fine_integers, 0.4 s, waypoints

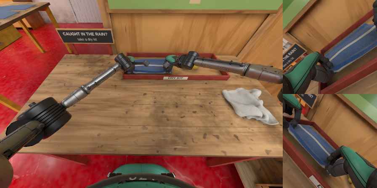R 682 -161 866, 24 7 -97, 93 26 26, 0, tips 19 39 123, 25 54 126, 5 49 124, -10 43 56, -22 42 51. L 678 61 862, 24 -1 -97, -97 2 -24, 0, tips 15 -40 124, 25 -54 126, 6 -54 126, -10 -43 56, -22 -41 51. Base. Head 0 46. Camera 123 0 1316, 62 0 -78, 0 -100 0
68236,-16099,86636,17911,23731,3126,0,1858,3929,12349,2475,5369,12622,536,4886,12361,-1016,4283,5624,-2188,4194,5128,67844,6056,86205,-20774,21150,-2619,0,1486,-3978,12351,2457,-5379,12571,619,-5449,12559,-986,-4309,5620,-2176,-4143,5133,0,0,0,9,8000

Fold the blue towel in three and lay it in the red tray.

68262,-16216,86770,17934,23745,3066,0,1914,6872,10901,1979,3714,11821,508,3833,11676,-1022,4294,5759,-2153,4192,5129,67921,6053,86352,-20780,21145,-2622,0,1886,-6878,10902,1957,-3829,11821,469,-3899,11659,-991,-4219,5804,-2158,-4143,5235,-4,15,1,18,7997
